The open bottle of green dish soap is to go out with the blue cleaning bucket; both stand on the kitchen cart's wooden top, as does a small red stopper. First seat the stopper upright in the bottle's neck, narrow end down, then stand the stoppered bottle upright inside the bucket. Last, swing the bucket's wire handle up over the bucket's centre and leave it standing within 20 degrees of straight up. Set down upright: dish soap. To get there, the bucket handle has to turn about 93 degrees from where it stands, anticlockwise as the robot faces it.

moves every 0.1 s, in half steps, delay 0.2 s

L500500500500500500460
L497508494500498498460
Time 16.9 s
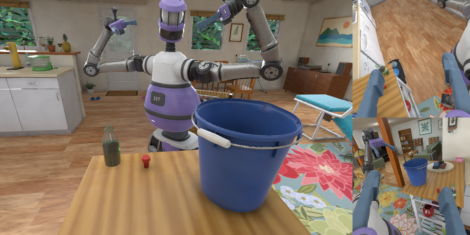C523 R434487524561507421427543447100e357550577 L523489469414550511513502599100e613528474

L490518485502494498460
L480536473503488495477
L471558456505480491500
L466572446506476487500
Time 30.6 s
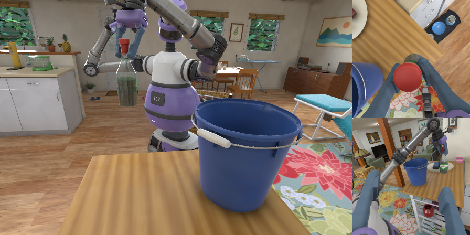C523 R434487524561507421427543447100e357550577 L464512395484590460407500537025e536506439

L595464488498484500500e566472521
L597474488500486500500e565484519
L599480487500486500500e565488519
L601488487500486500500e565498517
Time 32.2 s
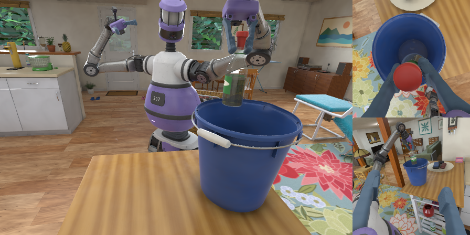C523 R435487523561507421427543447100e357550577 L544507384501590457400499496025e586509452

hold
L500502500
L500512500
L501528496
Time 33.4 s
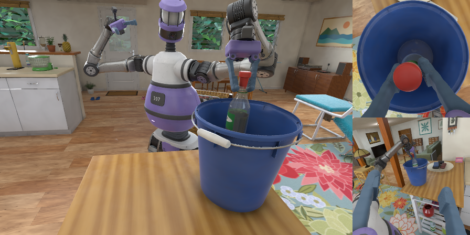C523 R434487523561507421427543447100e357550577 L547532376502590457400500496025e593522452

L507592481e513528504
L506592485
L505584491
L503574495
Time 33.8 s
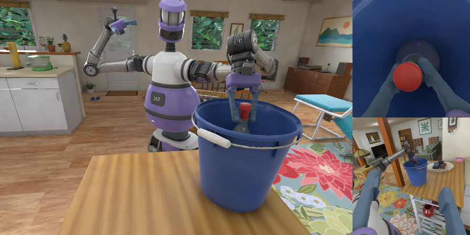C523 R434487523561507421427543447100e357550577 L549552370502590457400501496025e596529452

L500552498
L500532500
L500518502
L500510502
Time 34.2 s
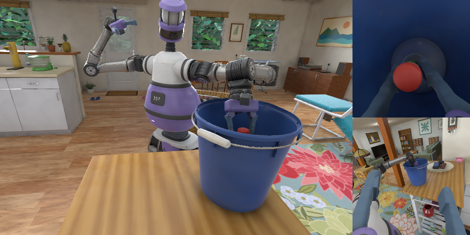C523 R435487523561507421427543447100e357550577 L550572368502590457400501496025e598534453

hold
hold
hold
L500500500500500500500
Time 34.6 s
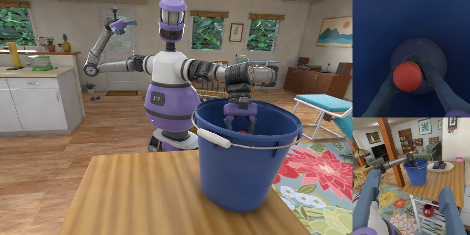C523 R434487524561507421427543447100e357550577 L550574368503590457400501496025e598534454

hold
hold
L500500500
L500498500
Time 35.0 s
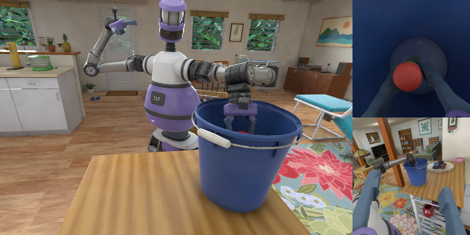C523 R434487524561507421427543447100e357550577 L550574368503590457400501496025e598534454

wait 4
L500500500500500500525
hold
hold
hold
L501494504
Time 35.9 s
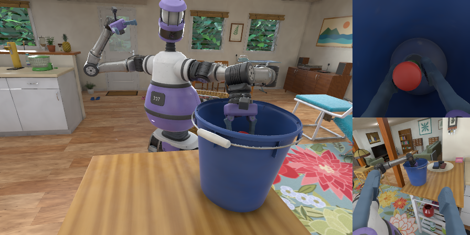C523 R434487524561507421427543447100e357550577 L550574368502590457400501496044e598534453

L499482508502498500500
L499460510
L498430514
L498410514
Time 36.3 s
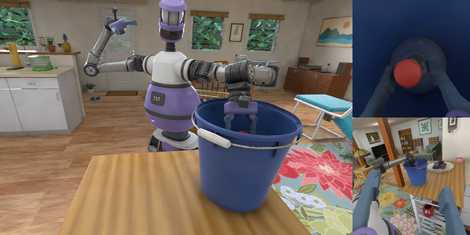C523 R435487524561507421427543447100e357550577 L550572369503590457400501495050e598534454

L496402511500500498500
L490410503501500492510
L481424493500500484500e458450476
L471440484498498476500e443442470
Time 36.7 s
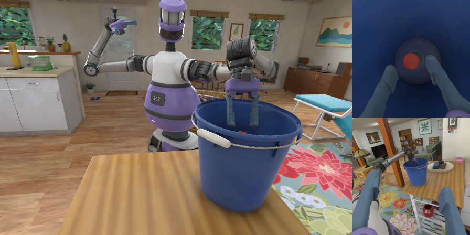C523 R435487524561507421427543447100e357550577 L549554371503590457400501495050e597530453

L461454480499498468500e431442470
L454468475499498464500
L449476471499498464500
L447482471499498464500
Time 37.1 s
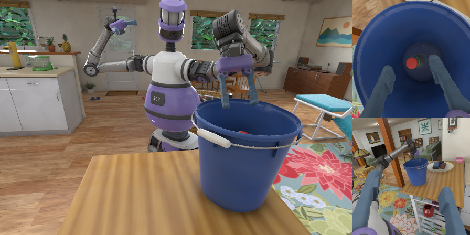C523 R435487524561507421427543447100e357550577 L543539369519588457402518494060e585519447

L446486474498500462500
L443490472497500464500
L443496472497498464500
L445502472499498464500
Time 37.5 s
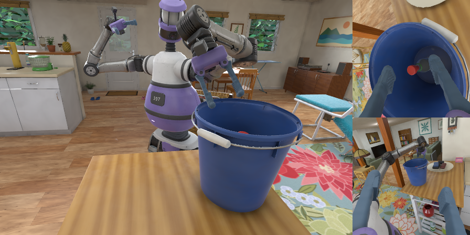C523 R435487524561507421427543447100e357550577 L531535363543579457411545493060e564510441

L445506470499500464500
L447514471497500464500
L452524475497500464500
L463536481499500466500
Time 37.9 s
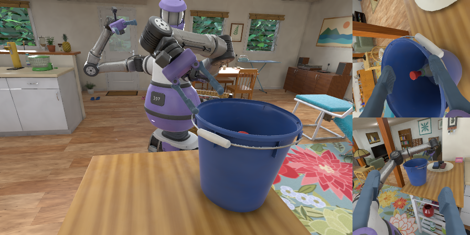C523 R434487524561507421427543447100e357550577 L519535356564564456427568491060e539510438

L476550487498500472500
L491552493497500480500
L502542498499500490500
L502526502499500496500
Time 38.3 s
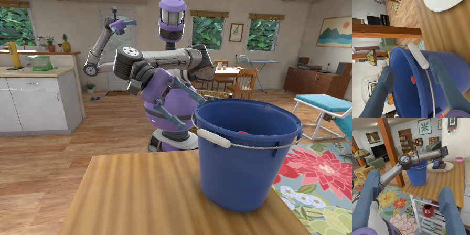C523 R434487524561507421427543447100e357550577 L510543352578545456446584490060e520519438

L502510502
hold
hold
hold
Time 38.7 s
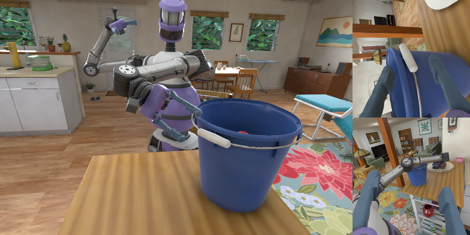C523 R434487524561507421427543447100e357550577 L510549352580540456451586489060e519523437

L510502501
L522502499
L536504497
L540504498
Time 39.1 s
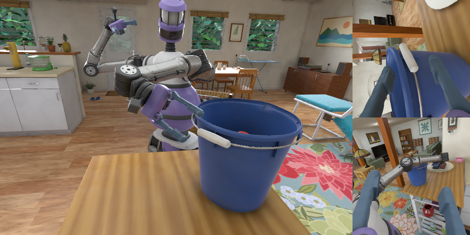C523 R434487524561507421427543447100e357550577 L512549352580540456450586489060e520522436

L534496499
L522484499
L512468500498498498500
L502456502497498496500
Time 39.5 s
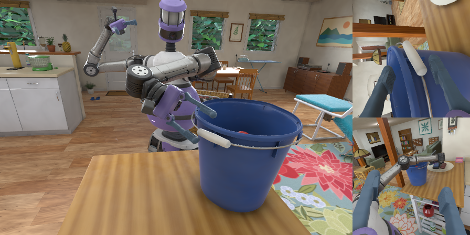C523 R435487524561507421427543447100e357550577 L520549352580541456450586489060e529520435

L503446506493496495500
L505440509489494494500
L508440515485492496500
L513440520480490499500
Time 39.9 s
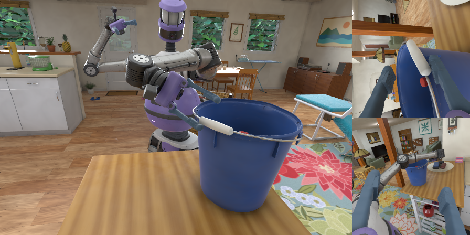C523 R434487523561507421427543447100e357550577 L521539352582536456453587484061e529517436

L520446525474490504500
L524452527469490511489
L524462527470492517500
L524472525471492521481e550472511
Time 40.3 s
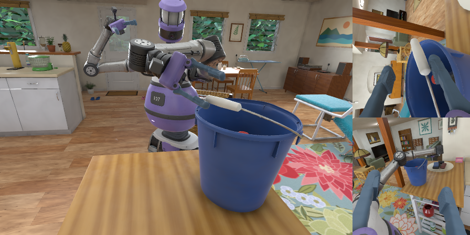C523 R434487524561507421427543447100e357550577 L524526357585530456453582466060e533511438

L524480525471494523500e552476510
L524486525473496522482
L524488523475498524500
L524490523476498526496
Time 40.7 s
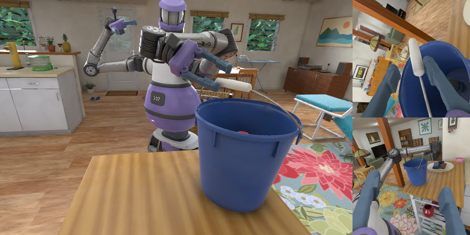C523 R434487524561507421427543447100e357550577 L530521362581534453443563447037e544504440

L526490524476498526500
L526490526474500526500
L528488526474500526500
L530490528476498526500
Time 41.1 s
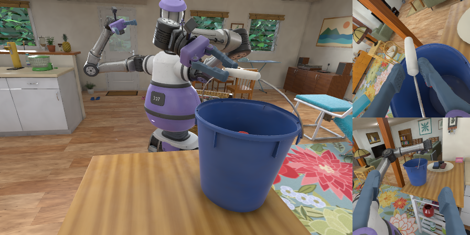C523 R434487524561507421427543447100e357550577 L535518368575539446433540437025e558504442

L531492530476498526500
L531494530478500526500
L526496524481500521500
L518498515486498514500
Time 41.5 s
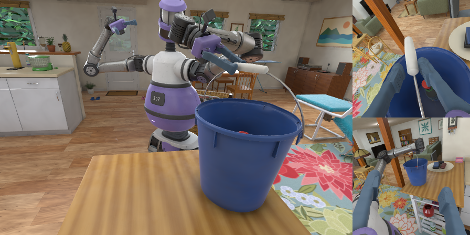C523 R434487524561507421427543447100e357550577 L542516374566542438428512432025e573506446

L507500507
hold
L500500500
L500500500500500500500
